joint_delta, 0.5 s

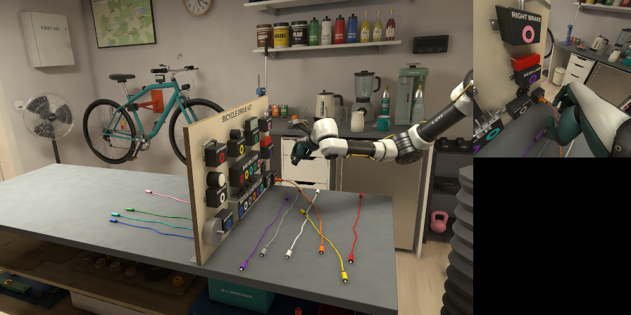R joints 7 44 97 -7 -94 114, 416 -611 156, 41 -26 -88, -31 -94 13, 11, tips 17 28 106, 18 66 108, 7 43 74, -10 40 66, -21 39 60. Torso joints 412. Base. Camera 905 551 560, -22 -93 -29, -97 24 -5

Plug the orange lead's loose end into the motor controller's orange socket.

R491514495518511511501t500499500i500499500m500500500r500500500l500500499 B552577499
